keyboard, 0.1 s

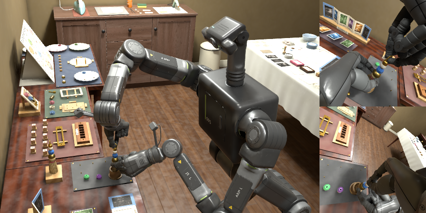R -139 756 1076, 0 100 0, 17 0 99, 0, tips 13 42 123, 21 41 122, 7 53 125, -10 42 56, -22 42 51. L -127 834 1070, -70 50 51, 59 -1 81, 8, tips 15 -31 124, 15 -63 125, 6 -45 62, -10 -43 56, -22 -42 51. Base. Camera 1708, 2 48 88, 100 -4 0

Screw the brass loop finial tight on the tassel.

R> w1 e9 thumb 0 -1 1 L> x8
